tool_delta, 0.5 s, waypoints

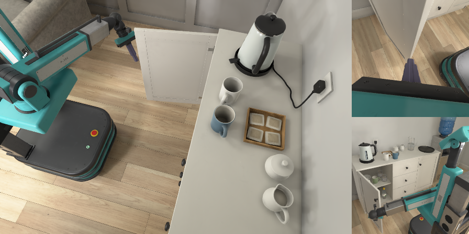R -242 1131 1011, 37 84 -41, -74 0 -67, 0. Camera 1612, 1 89 46, 100 -2 0

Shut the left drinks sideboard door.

R562484541507499490501
